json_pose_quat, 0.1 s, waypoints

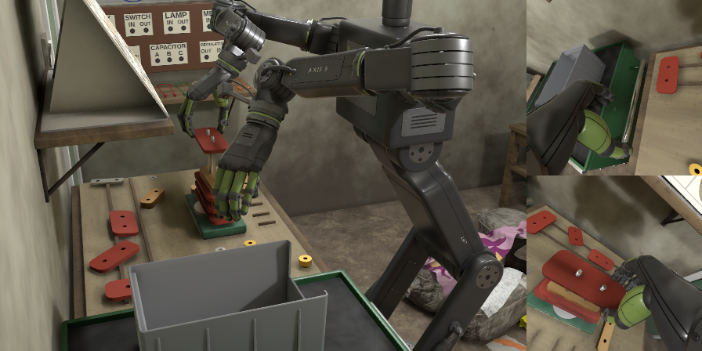R 456 -38 210, 1 7 -100, 100 2 1, 49, tips 15 18 124, 21 82 125, 4 82 125, -13 76 122, -28 87 110. L 472 291 185, -1 0 -100, -76 -64 1, 78, tips 15 0 124, 21 -93 125, 4 -93 125, -12 -94 121, -27 -94 107. Base. Camera 701 1181 630, -27 -88 -40, -95 30 -1
{"right": {"position": [0.456, -0.038, 0.210], "rotation": [0.021, -0.699, -0.714, -0.031], "gripper": 0.049, "thumb": [0.015, 0.018, 0.124], "index": [0.021, 0.082, 0.125], "middle": [0.004, 0.082, 0.125], "ring": [-0.013, 0.076, 0.122], "little": [-0.028, 0.087, 0.110]}, "left": {"position": [0.472, 0.291, 0.185], "rotation": [0.002, 0.907, -0.421, -0.002], "gripper": 0.078, "thumb": [0.015, 0.000, 0.124], "index": [0.021, -0.093, 0.125], "middle": [0.004, -0.093, 0.125], "ring": [-0.012, -0.094, 0.121], "little": [-0.027, -0.094, 0.107]}, "base": [0.000, 0.000, 0.000]}

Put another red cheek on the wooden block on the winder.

{"right": {"position": [0.456, -0.038, 0.190], "rotation": [0.022, -0.699, -0.714, -0.031], "gripper": 0.035, "thumb": [0.020, 0.064, 0.106], "index": [0.020, 0.052, 0.118], "middle": [0.005, 0.064, 0.121], "ring": [-0.013, 0.075, 0.122]}, "left": {"position": [0.472, 0.291, 0.184], "rotation": [0.002, 0.906, -0.424, -0.001], "gripper": 0.079, "index": [0.020, -0.093, 0.125], "little": [-0.027, -0.095, 0.107]}, "base": [0.000, 0.000, -0.001]}
